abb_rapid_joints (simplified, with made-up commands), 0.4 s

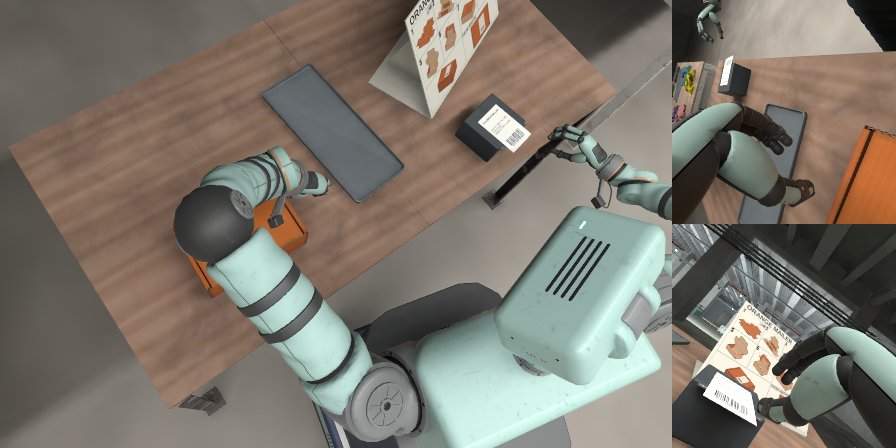R joints -16 84 -23 95 34 51 19, 398 -453 136, 65 42 -63, 63 16 76, 25, tips 13 19 104, 18 57 105, 4 57 105. L joints 122 52 -142 110 -9 18 70, 453 152 171, 25 12 -96, 11 98 15, 40, tips 13 -13 104, 17 -66 106, 3 -66 105. Torso joints 292. Base. Camera 68 358 1179, 28 -23 -93, -36 -92 12
T_ROB_R: MoveAbsJ [-15.9,84.5,-23.1,95.0,34.3,50.6,19.1], v10, fine, tool0;
T_ROB_R: g_MoveTo 25.4;
T_ROB_R: Set_thumb [12.7,19.0,104.4];
T_ROB_R: Set_index [17.7,57.1,105.4];
T_ROB_R: Set_middle [3.7,56.8,105.1];
T_ROB_L: MoveAbsJ [122.4,52.4,-142.2,109.5,-9.3,17.5,70.2], v10, fine, tool0;
T_ROB_L: g_MoveTo 40.3;
T_ROB_L: Set_thumb [12.8,-12.9,104.4];
T_ROB_L: Set_index [17.4,-65.7,105.7];
T_ROB_L: Set_middle [3.4,-65.9,105.3];
Set_torso [292.1];
Set_base [0.0,0.0,0.0];

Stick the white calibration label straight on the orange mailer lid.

T_ROB_R: MoveAbsJ [5.2,73.8,-39.3,72.1,5.6,74.4,32.4], v300, fine, tool0;
T_ROB_R: g_MoveTo 11.8;
T_ROB_R: Set_thumb [12.8,25.2,104.5];
T_ROB_R: Set_index [17.7,48.1,105.5];
T_ROB_R: Set_middle [3.7,48.8,105.1];
T_ROB_L: MoveAbsJ [122.3,52.4,-142.2,109.5,-9.3,17.6,70.2], v10, fine, tool0;
T_ROB_L: g_MoveTo 40.1;
T_ROB_L: Set_thumb [12.9,-12.6,104.4];
T_ROB_L: Set_index [17.4,-65.3,105.7];
T_ROB_L: Set_middle [3.4,-65.7,105.3];
Set_base [-0.1,0.0,0.0];
